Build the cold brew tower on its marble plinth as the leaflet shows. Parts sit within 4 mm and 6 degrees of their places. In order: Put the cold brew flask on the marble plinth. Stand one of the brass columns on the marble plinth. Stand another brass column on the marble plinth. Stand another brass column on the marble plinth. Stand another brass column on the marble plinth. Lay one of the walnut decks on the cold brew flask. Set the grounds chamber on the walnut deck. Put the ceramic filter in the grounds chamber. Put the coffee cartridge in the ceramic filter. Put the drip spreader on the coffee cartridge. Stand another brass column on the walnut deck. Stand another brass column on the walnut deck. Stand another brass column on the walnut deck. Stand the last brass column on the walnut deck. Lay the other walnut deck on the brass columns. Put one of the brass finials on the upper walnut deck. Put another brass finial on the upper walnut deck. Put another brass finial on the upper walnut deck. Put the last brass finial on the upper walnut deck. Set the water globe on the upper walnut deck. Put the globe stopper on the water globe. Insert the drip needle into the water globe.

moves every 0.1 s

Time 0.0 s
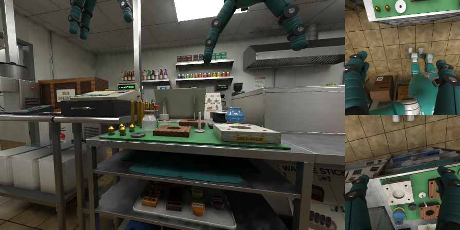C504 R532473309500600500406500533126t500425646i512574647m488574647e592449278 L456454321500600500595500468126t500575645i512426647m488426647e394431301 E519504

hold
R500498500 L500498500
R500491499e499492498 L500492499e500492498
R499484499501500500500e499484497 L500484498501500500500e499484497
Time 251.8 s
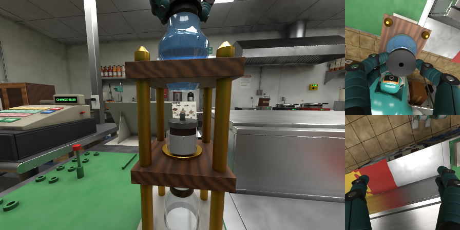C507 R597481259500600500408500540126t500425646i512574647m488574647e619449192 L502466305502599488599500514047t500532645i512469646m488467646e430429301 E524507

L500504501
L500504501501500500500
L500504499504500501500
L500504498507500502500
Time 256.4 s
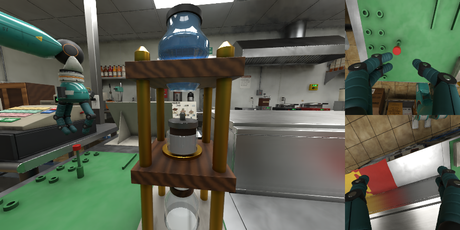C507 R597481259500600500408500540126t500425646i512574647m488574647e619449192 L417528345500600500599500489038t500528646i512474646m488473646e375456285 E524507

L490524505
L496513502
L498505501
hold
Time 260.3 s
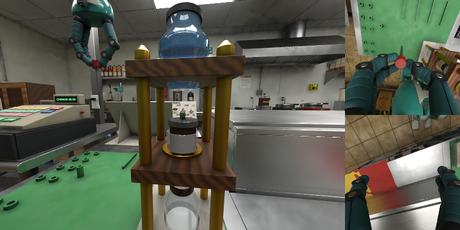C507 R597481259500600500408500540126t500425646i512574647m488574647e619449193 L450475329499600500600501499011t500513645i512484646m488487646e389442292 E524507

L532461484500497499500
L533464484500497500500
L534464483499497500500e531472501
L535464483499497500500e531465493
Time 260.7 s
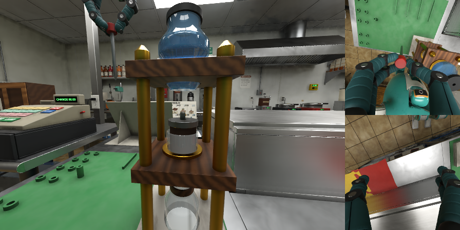C507 R597481259500600500408500540126t500425646i512574647m488574647e619449192 L465459321500600499600500504011t500513645i512484646m488487646e402433294 E524507

L535465483500497500500e532464489
L535467483500497500500e533467488
Re500499499 L536468482500497500500e536470487
L537470482500497500500e538476489
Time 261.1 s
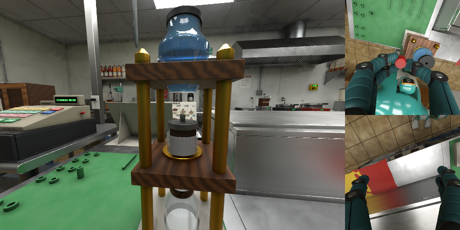C507 R597481259500600500408500540126t500425646i512574647m488574647e619448192 L481445314499600499600501508011t500513645i512484646m488487646e417418289 E524507

L539472482500496500500e539482490
L539474480500497499500
L539483480500497500500
L532492483500497500500t500483491i500517493m500512495
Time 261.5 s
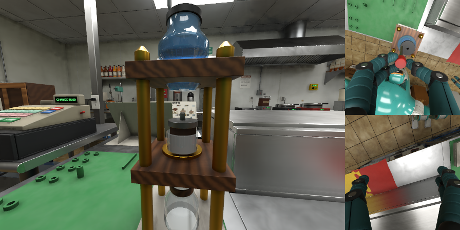C507 R597481259500600500408500540126t500425646i512574647m488574647e619448192 L498435305499600499599501513011t500513644i512484646m488487646e434411285 E524507

L521502490
L510506496t500481491m500513495
Li500518493
L500501500
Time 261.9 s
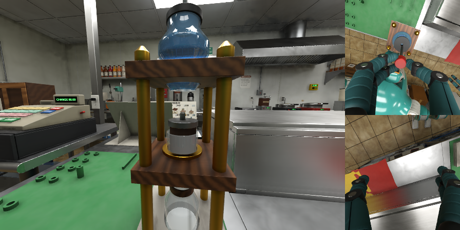C507 R597481259500600500408500540126t500425646i512574647m488574647e619448192 L502437303500600499599501514011t500513644i512484646m488487646e438411284 E524507

hold
hold
L500501500t500484493i500516494m500511496
L499503501
L499505501
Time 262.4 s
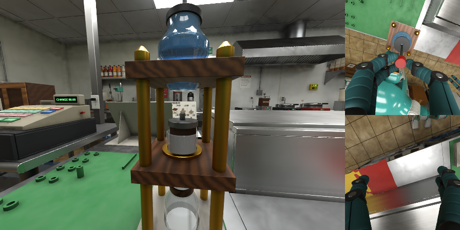C507 R597481259500600500408500540126t500425646i512574647m488574647e619448192 L502438304500600499599500514011t500513644i512484646m488486646e438411285 E524507

L499506501
L499505500
L500505500
L500505500
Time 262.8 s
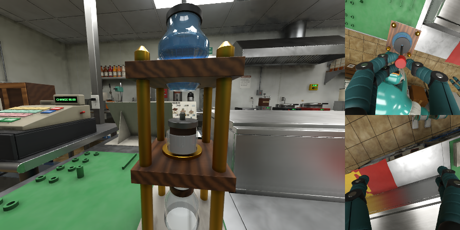C507 R597481259500600500408500540126t500425646i512574647m488574647e619448192 L502440304500600499599501514011t500513644i512484646m488486646e437412286 E524507

L500506500500499500500
L500504500
hold
hold
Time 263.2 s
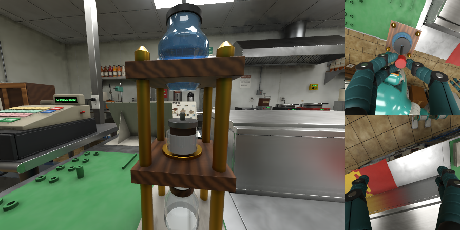C507 R597481259500600500408500540126t500425646i512574647m488574647e619448192 L502441304500600499599501515011t500513644i512484646m488486646e436412286 E524507

L500505500
L500511500
L500519501
L500526501
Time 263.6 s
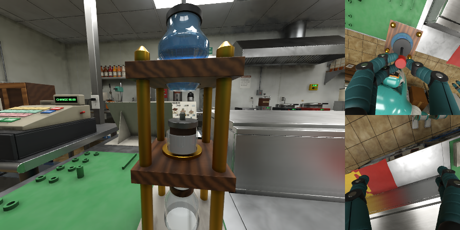C507 R597481259500600500408500540126t500425646i512574647m488574647e619448192 L502448304500600499599501515011t500513644i512484646m488486646e434414288 E524507

L500530500e490506506
L500531500e491505505
L500528500t500483492i500517493m500512495
L500526500t500481491i500518492m500513495
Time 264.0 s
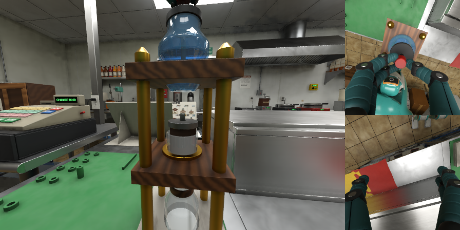C507 R597481259500600500408500540126t500425646i512574647m488574647e619448192 L502461304499600499599501515011t500513644i512484646m488487646e430417290 E524507

L500518500
L500511500
L500505500
hold
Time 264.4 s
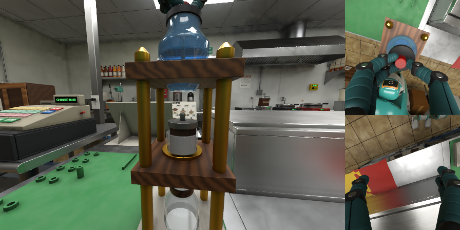C507 R597481259500600500408500540126t500425646i512574647m488574647e619448192 L502465304500600499599500515011t500513644i512484646m488487646e429418292 E524507

Lt500480490i500519492m500514494
hold
Lt500484493i500515494m500511496
L500501500t500494498i500505498m500504499
Lt500501500i500499500m500499500
Lt500502500i500498500m500498500
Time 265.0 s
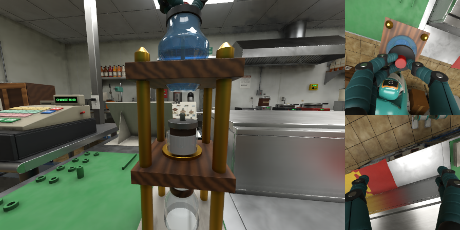C507 R597481259500600500408500540126t500425646i512574647m488574647e619449192 L502465304500600499599500515013t500514645i512483646m488486646e429418292 E524507

Lt500503500i500497500m500497500
Lt500504500i500496500m500496500
Lt500511500i500491500m500490500
Lt500512501i500489501m500488501
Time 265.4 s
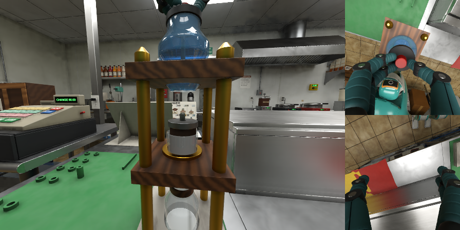C507 R597481259500600500408500540126t500425646i512574647m488574647e619449192 L502465304500600499599500515021t500519644i512480646m488482646e429418292 E524507

Lt500512501i500490501m500488501
Lt500509501i500492501m500491501
L499500500t500501500i500494501
L499495500t500497500
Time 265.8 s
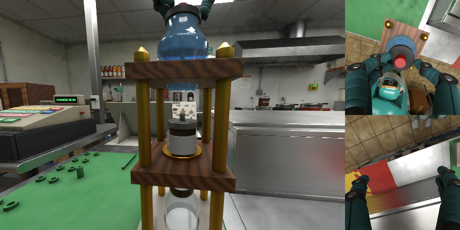C507 R597481259500600500408500540126t500425646i512574647m488574647e619449192 L502465304500600499599501515042t500530645i512471646m488472646e429418292 E524507

L498489500
L492482502t500497500i500504500m500503500
L483480504i500506500m500505500
L470485508
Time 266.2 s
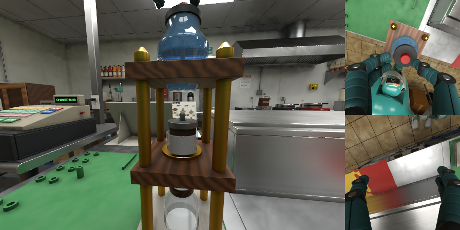C507 R597481259500600500408500540126t500425646i512574647m488574647e619448192 L498458305500600499599500515038t500526645i512472647m488472647e427417291 E524507

L459492511e466504496
L453496512e462506495
L452497512e462509495
L455498512e465512496
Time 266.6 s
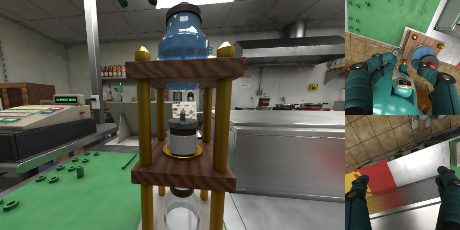C507 R597481259500600500408500540126t500425646i512574647m488574647e619448192 L479456310500600499599500515034t500526645i512474647m488475647e411420289 E524507

L461497510e473509495
L472499507
L483498504
L492498502
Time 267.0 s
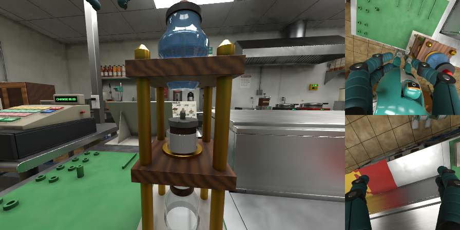C507 R597480259500600500408500540126t500425646i512574647m488574647e619448192 L466454313500600499599500515034t500526645i512475647m488475647e402423287 E524507

hold
hold
hold
hold
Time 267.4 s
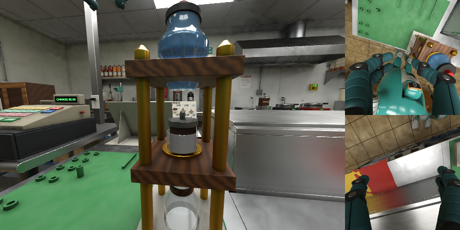C507 R597480259500600500408500540126t500425646i512574647m488574647e619448192 L465454313500600499599501515034t500526645i512475647m488475647e401423287 E524507

hold
hold
hold
hold
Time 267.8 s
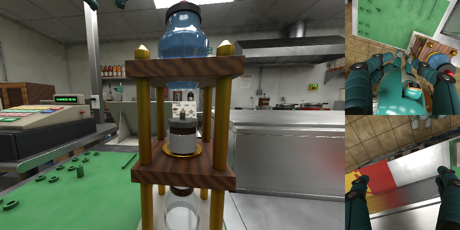C507 R597480259500600500408500540126t500425646i512574647m488574647e619448192 L465454313500600499599501515034t500526645i512475647m488475647e401423287 E524507

hold
hold
hold
hold
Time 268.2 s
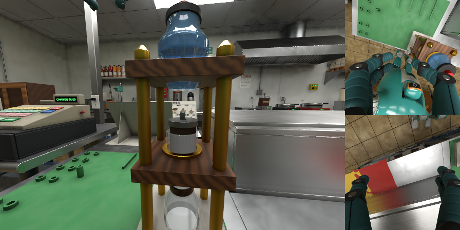C507 R597480259500600500408500540126t500425646i512574647m488574647e619448192 L465454313500600499599501515034t500526645i512475647m488475647e401423287 E524507

done
